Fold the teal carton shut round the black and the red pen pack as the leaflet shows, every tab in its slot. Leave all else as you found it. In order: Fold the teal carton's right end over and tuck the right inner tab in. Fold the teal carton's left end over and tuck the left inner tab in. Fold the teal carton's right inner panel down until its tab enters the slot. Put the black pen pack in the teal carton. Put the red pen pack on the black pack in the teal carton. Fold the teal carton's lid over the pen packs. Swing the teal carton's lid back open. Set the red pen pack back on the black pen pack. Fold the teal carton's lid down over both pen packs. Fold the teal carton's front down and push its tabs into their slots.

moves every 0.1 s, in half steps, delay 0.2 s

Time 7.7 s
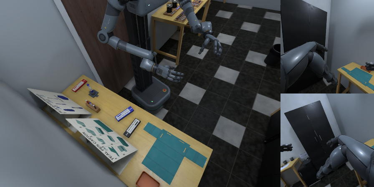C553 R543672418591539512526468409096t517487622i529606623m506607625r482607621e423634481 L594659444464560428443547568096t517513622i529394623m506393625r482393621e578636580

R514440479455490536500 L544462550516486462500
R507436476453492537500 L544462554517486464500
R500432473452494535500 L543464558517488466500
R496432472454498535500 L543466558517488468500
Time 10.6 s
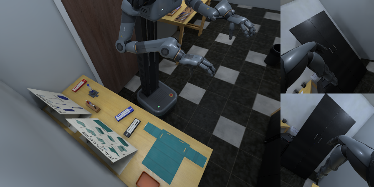C553 R566640381549582469569442456096t517487622i529606623m506607625r482607621e455641458 L640640449526582449462558572096t517513622i529394623m506393625r482393621e590632576

B566500500
B568500501
B571500501
B571500500
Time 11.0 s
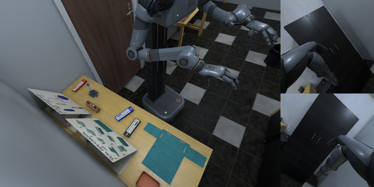C553 R586641360549582469569443456096t517487622i529606623m506607625r482607621e474641437 L660641427526582449462557573096t517513622i529394623m506393625r482393621e609632556

B570500500
B570500500
B569500500
B567500500
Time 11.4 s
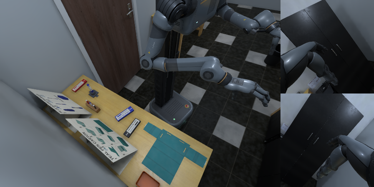C553 R608641336549582470569443456096t517487622i529606623m506607625r482607621e495641414 L681641404526582449462557573096t517513622i529394623m506393625r482393621e631632533

B564500500
B561500500
B557500500
B552500500
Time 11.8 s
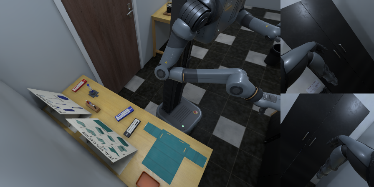C553 R628641315549582470569443456096t517487622i529606623m506607625r482607621e516641392 L701641383526582449462557573096t517513622i529394623m506393625r482393621e651632511

B547500500
B541500500
B534500500
B528500500
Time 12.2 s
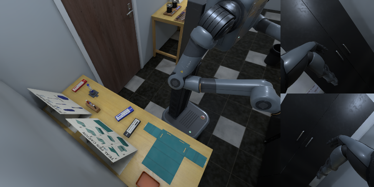C553 R642641300548582470569443456096t517487622i529606623m506607625r482607621e531641375 L715641368526582449462557573096t517513622i529394623m506393625r482393621e667632494

B522500501
B515500501
B508500500
B502500498
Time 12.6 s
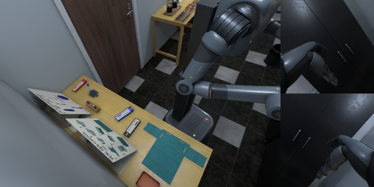C553 R651641290549582470569443456096t517487622i529606623m506607625r482607621e540641365 L725641358526582449462557573096t517513622i529394623m506393625r482393621e676632484

B500500493
B499500485
B500500476
R499502496 B500500469
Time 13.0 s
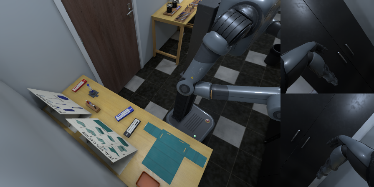C553 R651641289548582469569443456096t517487622i529606623m506607625r482607621e541641364 L725641356526582449462557573096t517513622i529394623m506393625r482393621e677632482

R499502496 L500502494 B500500463
B500500456
B500500449
R496498501 B500500444
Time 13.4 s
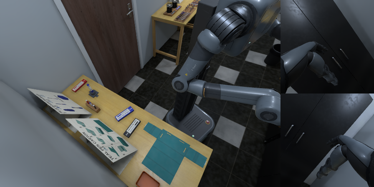C553 R637641284545582464564443449096t517487622i529606623m506607625r482607621e536640369 L717641343520582446470557576096t517513622i529394623m506393625r482393621e682632475

B500500439
B500500435
L499500498 B500500430
B500500426
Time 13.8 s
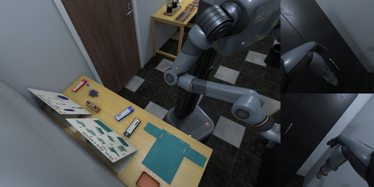C553 R615641280539582458555443440096t517487622i529606623m506607625r482607621e528640381 L704641326512582444482558580096t517513622i529394623m506393625r482393621e690632460

R498500501 B500500422
B500500419
B500500418
B500500417
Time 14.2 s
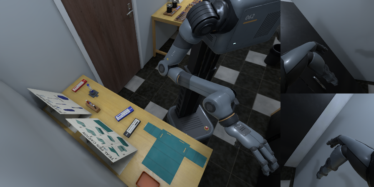C553 R579641281527582449538443428096t517487622i529606623m506607625r482607621e521640397 L676641303497582443503557582096t517513622i529394623m506393625r482393621e697632439

B500500418
R500500500 B500500417
B500500418
B500500420
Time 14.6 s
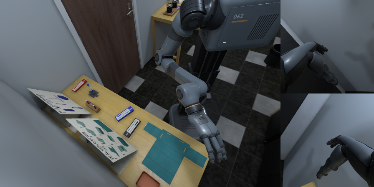C553 R544641290514582444519443420096t517487622i529606623m506607625r482607621e517640418 L644641287483582445523557578096t517513622i529394623m506393625r482393621e698632414

B500500423
B500500427
B500500431
B500500435
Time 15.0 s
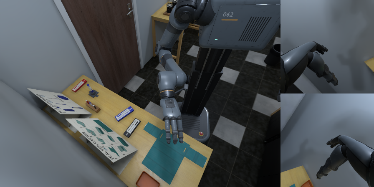C553 R518641305502582443501443418096t517487622i529606623m506607625r482607621e519640438 L615641281472582450540557572096t517513622i529394623m506393625r482393621e693632390

B500500440
B500500446
B500500452
R502500498 L502500500 B500500458
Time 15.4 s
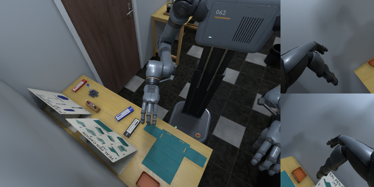C553 R496641324490582443485443420096t517487622i529606623m506607625r482607621e524640453 L586641280463582456553557562096t517513622i529394623m506393625r482393621e685632372

B500500465
B500500472
B500500480
L502500498 B500500487
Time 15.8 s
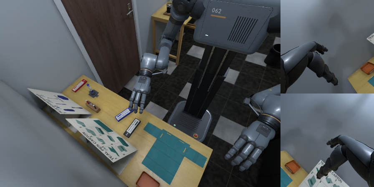C553 R483641339482582445474443422096t517487622i529606623m506607625r482607621e529640463 L566641284457582462561557554096t517513622i529394623m506393625r482393621e678632361

R502498498
L502500500
hold
hold
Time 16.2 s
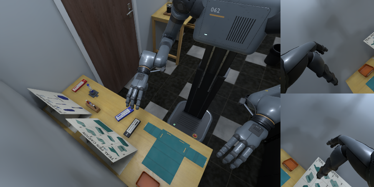C553 R481641343480582446471443423096t517487622i529606623m506607625r482607621e531640466 L562641285455582464563557552096t517513622i529394623m506393625r482393621e675632357

hold
hold
R500502500 L500502500
R500508500e500508500 L500508500e500508500
R500516500e500518500 L500516500e500518500
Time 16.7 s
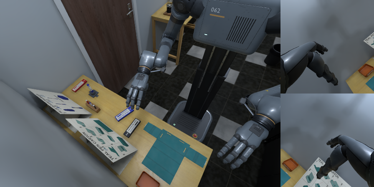C553 R481641343480582446471443423096t517487622i529606623m506607625r482607621e531641465 L562641285455582464563558552096t517513622i529394623m506393625r482393621e675632358

R500526500e500528500 L500526500e500528500
R500534500e500536500 L500534500e500534500
R500542500e500540500 L500542500e500540500
R500548500e502542502 L500548500e498544504
